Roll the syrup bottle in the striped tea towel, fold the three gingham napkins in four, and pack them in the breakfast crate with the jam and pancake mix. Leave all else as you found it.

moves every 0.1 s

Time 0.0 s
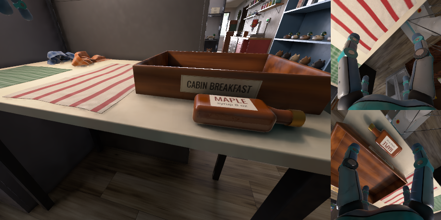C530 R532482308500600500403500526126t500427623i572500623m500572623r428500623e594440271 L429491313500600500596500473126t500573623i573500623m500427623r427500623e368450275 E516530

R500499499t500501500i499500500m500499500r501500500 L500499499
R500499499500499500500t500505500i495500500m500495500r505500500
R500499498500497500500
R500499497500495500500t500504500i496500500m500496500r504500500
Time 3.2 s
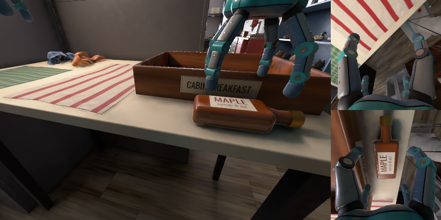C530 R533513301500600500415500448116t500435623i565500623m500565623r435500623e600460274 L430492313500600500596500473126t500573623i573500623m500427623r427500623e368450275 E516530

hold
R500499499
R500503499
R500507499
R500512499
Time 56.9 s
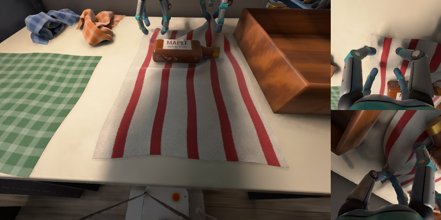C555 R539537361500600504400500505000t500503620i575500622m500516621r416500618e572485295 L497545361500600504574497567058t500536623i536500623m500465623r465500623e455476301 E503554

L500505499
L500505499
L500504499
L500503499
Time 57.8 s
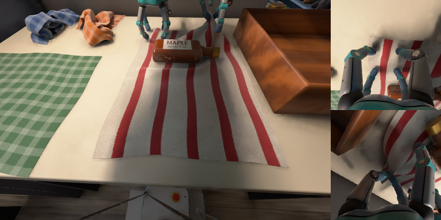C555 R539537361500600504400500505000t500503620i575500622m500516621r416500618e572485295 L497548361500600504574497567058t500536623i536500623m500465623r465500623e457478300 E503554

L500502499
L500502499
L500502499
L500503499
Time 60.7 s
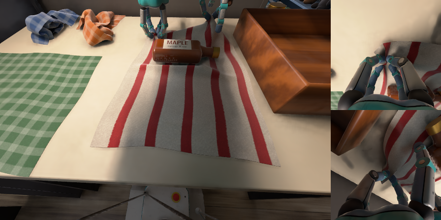C555 R539537362500600504400500505000t500503620i575500622m500516621r416500618e572485295 L497549361500600504574497567013t500510625i509500624m500483623r482500623e459478300 E503554

Lt500493499i497500499m500506500
L499503499t500498498i499500498m500506499
L499503499i499500498m500507499
Lm500505499
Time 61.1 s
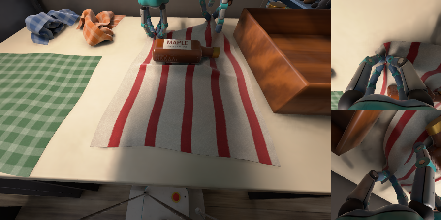C555 R539537362500600504400500505000t500503620i575500622m500516621r416500618e572485295 L497549361500600504574497567010t500509624i510500624m500486624r482500623e459478300 E503554

L499502499t500486494i484500492m500514493r512500495
Lt500478488i473500482m500524484r523500487
Lt500474482i467500474m500531476r528500480
Lm500530477r521500485
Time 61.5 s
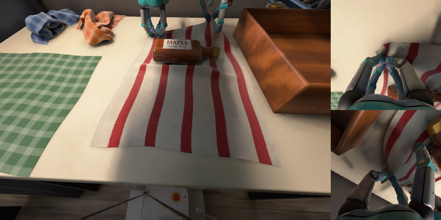C555 R539537362500600504400500505000t500503620i575500622m500516621r416500618e572485295 L497549361500600504574497567006t500507624i508500623m500488623r491500618e459478300 E503554

L499502499t500475482
Lm500529478r519500487
hold
L499503499
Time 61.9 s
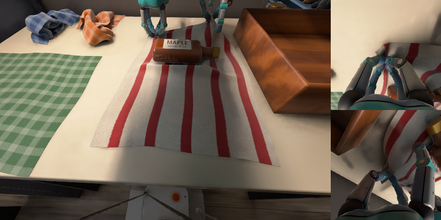C555 R539537362500600504400500505000t500503620i575500622m500516621r416500618e572485295 L497549361500600504574497567005t500507624i508500623m500488623r492500618e459478300 E503554

hold
hold
hold
L499502498
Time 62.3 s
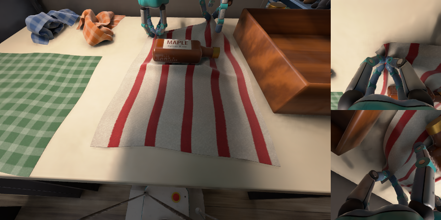C555 R539537362500600504400500505000t500503620i575500622m500516621r416500618e572485295 L497549362500600504574497567005t500507624i508500623m500488623r492500618e459478299 E503554

hold
hold
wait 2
R500498498 L499501498
R500497497 L499499497
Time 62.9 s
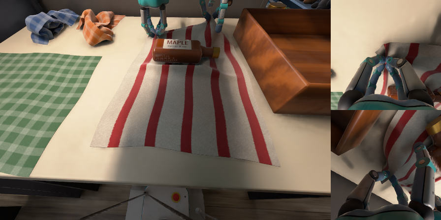C555 R539536361500600504400500505000t500503620i575500622m500516621r416500618e572485295 L497549361500600504574497567005t500507624i508500623m500488623r492500618e458478300 E503554

R500496496 L499497497
R499495494501500500500 L499494496
R499494492 L499491495501500500500
R500494491 L499489495
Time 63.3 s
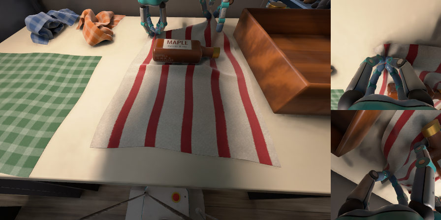C555 R539535359500600504400500505000t500503620i575500622m500516621r416500618e575487294 L497547360500600505574497567005t500507624i508500623m500488623r493500618e453477302 E503554

R499493490501500500500 L500488494501500500500
R499493488 L500487493
R499493487501500500500 L500487491501500501500
R499492486502500500500 L499486490502499500500
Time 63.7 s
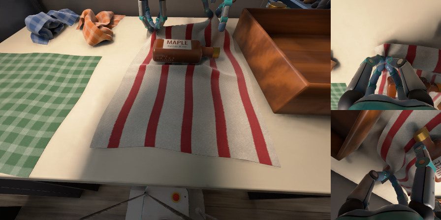C555 R538533355500600506400500505000t500503620i575500622m500516621r416500618e579490293 L497543357500600506574496567005t500507624i508500623m500489623r493500618e446474303 E503554

R499492486 L499486489503500500500
R499492486501500499500 L499487488504500500500
R499494486502500500500 L499487488505500500500
R499494485502500500500 L499487487505500500500
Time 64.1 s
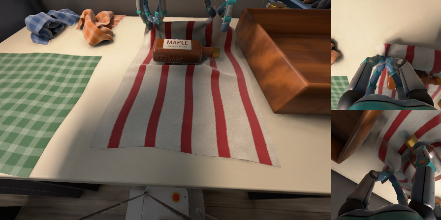C555 R538530349501600509400500505000t500503620i575500622m500516621r416500618e584493291 L496538353500599512574492567005t500507624i508500623m500489623r493500618e438469305 E503554

R499495485 L500487487504500500500
R499497485501499500500e511502497 L500489487504500500500
R499498485502500500500e514500497 L499492487505500500500
R500499485502500500500e513501496 L500494486505500500500
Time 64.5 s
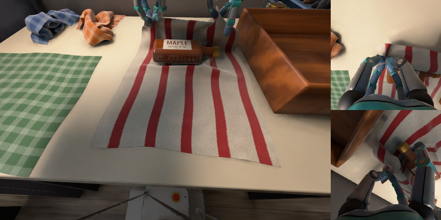C555 R537529343501599511400500505000t500503620i575500622m500516621r416500618e589494289 L496534348500598519574487566005t500507624i508500623m500489623r493500618e432466305 E503554

R499499485502500500500e513499497 L500496486505500500500
R499499484502500500500e513496498 L499497487505500500500
R499499484502500500500e513496498 L499498486505500500500
R499499484502500500500e511498497 L499498486506500500500
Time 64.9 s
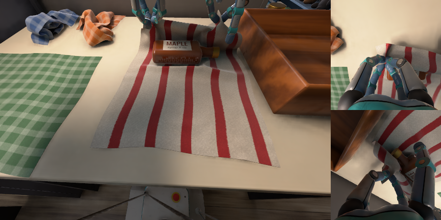C555 R537530337501599515400500505000t500503620i575500622m500516621r416500618e594494288 L496533343501596526574482565005t500507624i508500623m500489623r493500618e428464305 E503554

R499500485502500500500e509500497 L499498486506500500500
R500500486502500500500e509499497 L499498486506500500500
R499501487 L499499486506500500500
R499502487501500500500 L500499486506500500500
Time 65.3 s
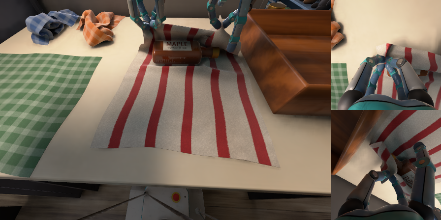C555 R537530331501598517400500505000t500503620i575500622m500516621r416500618e598494287 L496533337501594535574475563005t500507624i508500623m500489623r493500618e426463305 E503554

R499505487501500499500 L499501486505500500500
R500506488501500499500 L499503487505500500500
R500507489501500500500 L499505488505500500500
R500508489501500500500 L500507488505500500500
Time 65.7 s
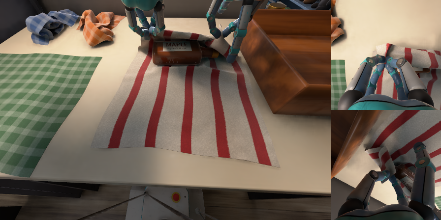C555 R537533327501598519400500505000t500503620i575500622m500516621r416500618e600496285 L496535332502590543574470560005t500507624i508500623m500489623r493500618e425464305 E503554

R500508491501500500500 L500507489504500500500
R499507492 L500507490504500499500
R499507493501500500500 L499506491503500499500
R499505494 L499505493503500500500
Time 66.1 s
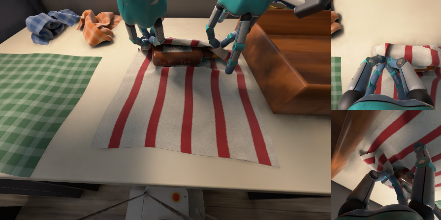C555 R536537323501598520400500505000t500503620i575500622m500516621r416500618e601499283 L495538328503588548574466559005t500507624i508500623m500489623r493500618e425467305 E503554

R500503496 L500504494
R500502497 L500503496
R500501498 L499501498501500500500
hold
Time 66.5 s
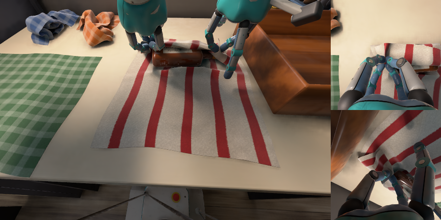C555 R536539323501598521400500505000t500503620i575500622m500516621r416500618e601500282 L495540327503587549574465558005t500507624i508500623m500489622r493500618e425468305 E503554

hold
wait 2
Rt500515488i501500500m500474483 L500498498t500477483i470500476m500527479r516500488
Rt500502496i507500497m500483491r496500497 Lt500488491i482500487m500517488r507500495
R500499498t500482502i512500494m500500499r493500495 L500498498501500500500t500507498i503500497m500498498r492500503
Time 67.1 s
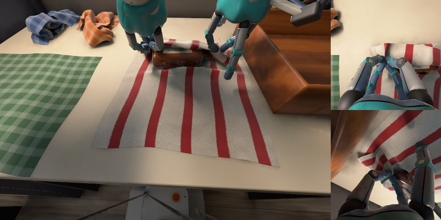C555 R536539323501598521400500505000t500501620i579500621m500515621r416500618e601500282 L495540327503587550574465558005t500507623i509500623m500488622r492500618e425468305 E503554

Rt500474503i518500488m500511502r488500491 L500497497t500517499i515500500m500487501r483500505
R500498497t500472503m500515503r489500491 L500497497501500500500t500519500i517500500m500486501r481500506
Rt500482502i510500492m500513503r493500494 L500497497i516500502m500487502
R500499498t500493500m500506501 L500498497502500500500t500505501i508500501m500494501r494500502
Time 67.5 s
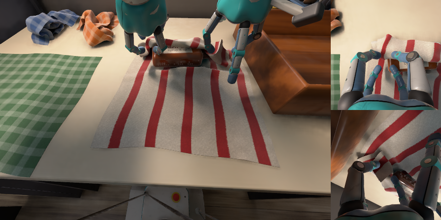C555 R536539322501598521400500505040t500473623i595500610m500526623r407500612e601500282 L495539326503586551574464557037t500526623i525500623m500476623r478500622e425468305 E503554

R500499498t500499500r497500497 Li502500500r495500501
Rr498500498 L500499498i499500500
L500498498t500499500i499500500r495500501
Rr498500498 Lm500501500
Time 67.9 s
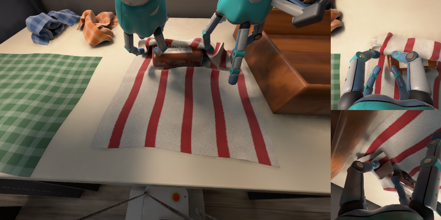C555 R536539322501598520400500505041t500473623i596500608m500527623r408500612e601500282 L495539325503585552574463557037t500525624i525500623m500475623r476500622e425468305 E503554

Rr496500496 L500499499r495500502
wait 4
Lr495500502
hold
hold
R500498496 L499499495
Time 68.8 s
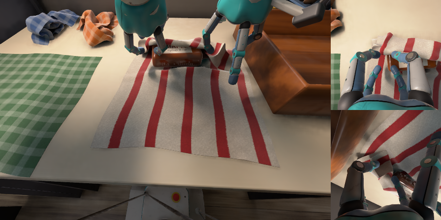C555 R536539322501598521400500505041t500473623i596500608m500527623r408500612e601500282 L495539325503585552574463557036t500525623i525500623m500476623r476500623e425468305 E503554

R500497492 L499499491499500501500r494500501
R500495487499500500500e505495501 L499498486497500501500
R500494484498500500500e507488504 L499497481495500500500
R501492483497500500500e508485505 L497495480494500500500
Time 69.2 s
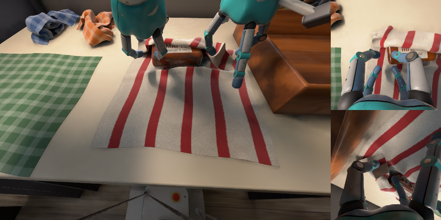C555 R536537317501598519400500505041t500473623i596500608m500527623r408500612e603498283 L495538320502587549574466558036t500525623i525500623m500476623r472500624e425468305 E503554

R501491482497500500500e507485504 L497493481492500500500r502500500
R501490482496500500500e506489503 L496491481490500501500r504500499
R501490483496500501500e505488503 L495490482489500501500
R502489484495500501500e505484504 L493488483488500500500
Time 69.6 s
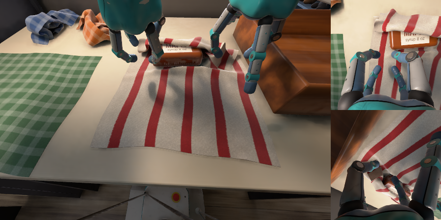C555 R537534309501599514400500505041t500473623i596500608m500527623r408500612e606492284 L493535312501593536574475562036t500525623i525500623m500476623r474500623e422466305 E503554

R502487484495500500500e506481505 L492486484488500500500
R502487484496500500500e506481504 L491486485488500500500r501500500
R502488486496500500500e505487502 L491486486489500501500
R502490489497500500500 L492487490491500501500
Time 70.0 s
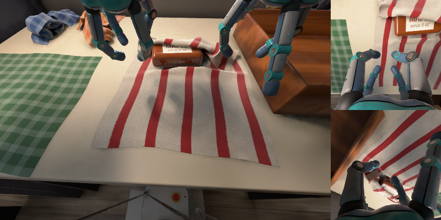C555 R538529303501600508400500505041t500473623i596500608m500527623r408500612e608485286 L489530305501598519574486566036t500525623i525500623m500476623r475500623e417463304 E503554

R502492492497500500500 L495490493494500500500
L497495496497500500500
L499498498
hold
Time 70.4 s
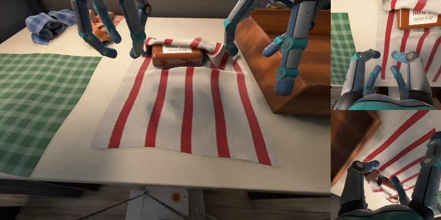C555 R538528301501600505400500505041t500473623i596500608m500527623r408500612e609484286 L488528303500599514574491566036t500525623i525500623m500476623r475500623e416461303 E503554

hold
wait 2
L502498502t500508500i508500500m500492500r492500500
L504497506501500500500t500516500i516500500m500483500r484500500
L506495510502500500500t500524500i524500500m500476500r476500500
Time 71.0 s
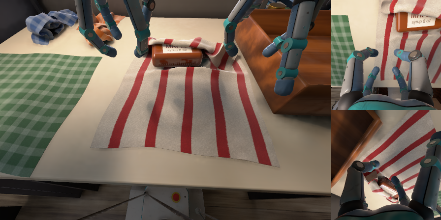C555 R538528301501600505400500505041t500473623i596500608m500527623r408500612e609484286 L489527305500599514574490566055t500535624i534500623m500466624r466500623e416461303 E503554

L508494513502500500500t500520500i521500500m500478500r479500500
L510494517503500500500
L512495520503500500500
L513496522503500499500i503500500
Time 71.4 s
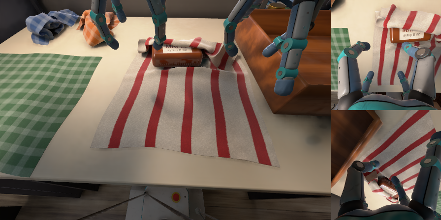C555 R538528301501600505400500505041t500473623i596500608m500527623r408500612e609484286 L493526313500598518574488566089t500551624i550500623m500449624r450500623e420460304 E503554

L513496522504500499500
L513497521504500500500r499500500
L514498521504500500500
L515499522504500500500
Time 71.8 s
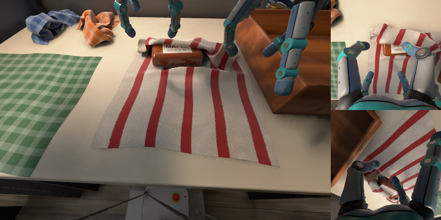C555 R538528301501600505400500505041t500473623i596500608m500527623r408500612e609484286 L499525323501597523574484565089t500551624i551500623m500448624r449500623e426460305 E503554

L515499523504500500500
L516500524504500499500
L517502524504500499500
L517504523504500500500
